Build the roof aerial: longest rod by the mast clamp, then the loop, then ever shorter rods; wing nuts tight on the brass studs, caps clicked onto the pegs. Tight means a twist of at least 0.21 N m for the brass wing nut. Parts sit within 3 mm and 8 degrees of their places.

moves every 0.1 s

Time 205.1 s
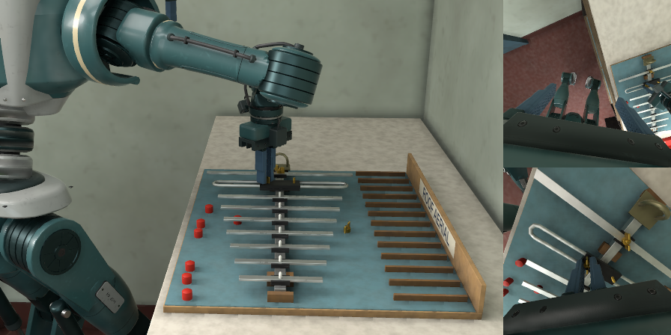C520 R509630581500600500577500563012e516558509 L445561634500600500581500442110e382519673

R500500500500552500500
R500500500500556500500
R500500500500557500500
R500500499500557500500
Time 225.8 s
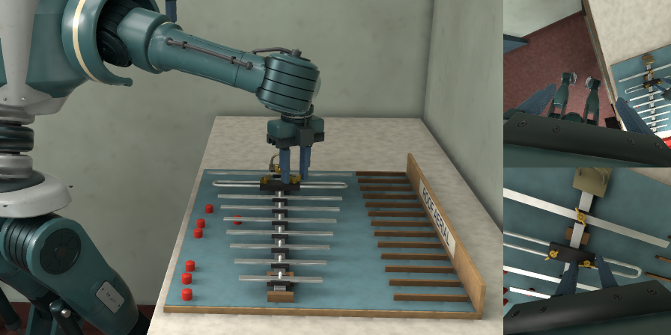C520 R524629580500600499590500545034e515561508 L445561634500600500581500442110e382519674

R500500500500439500500
R500500501500438500500
R500500501500438500500
R499500500501440500500
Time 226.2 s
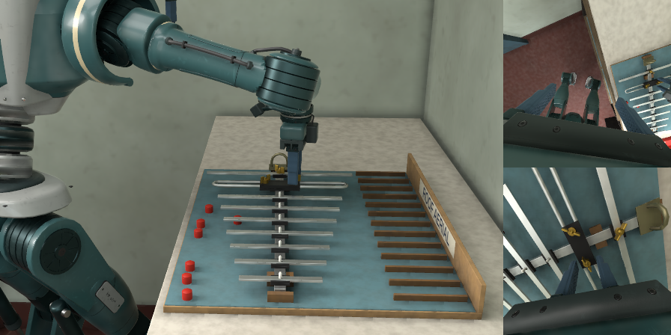C520 R524629580500600500512500599034e515560508 L445561634500600500581500442110e382519674

R499500500501447500500
R500500500500458500466
R500500500500475500500
hold
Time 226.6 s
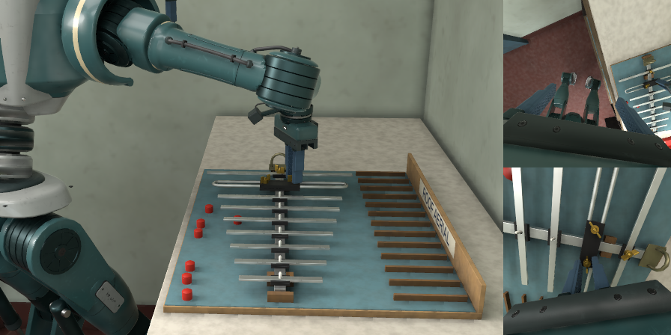C520 R524629580500600500462500593014e515560507 L445561634500600500581500442110e382519674

hold
hold
R500500500500500500500
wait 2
R500500500500516500500
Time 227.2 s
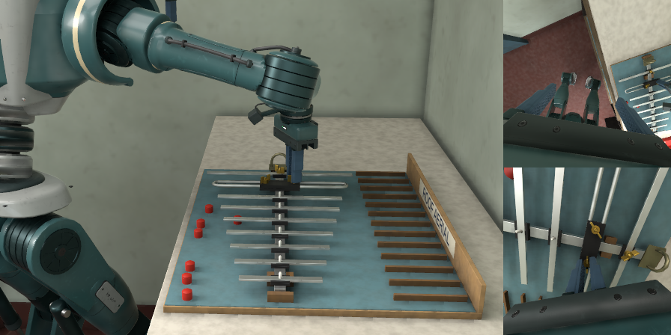C520 R524629580500600500464500593011e515560507 L445561634500600500581500442110e382519674

R500500500500533500500
R500500500500548500500
R500500500499556500500
R500500500499561500500
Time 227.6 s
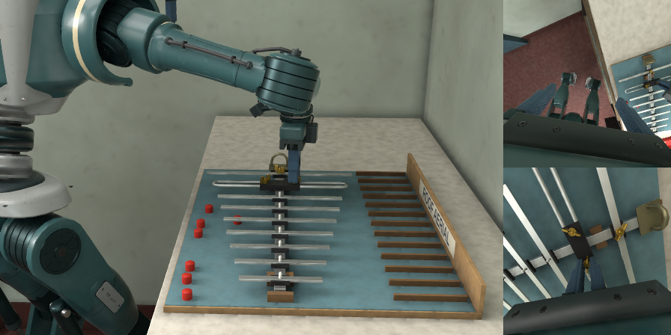C520 R524629580501600500522500597011e515560508 L445561634500600500581500442110e382519674

R500500500500562500500
R500500500500562500500
R500500499500561500500e500499500
R500500499500561500500
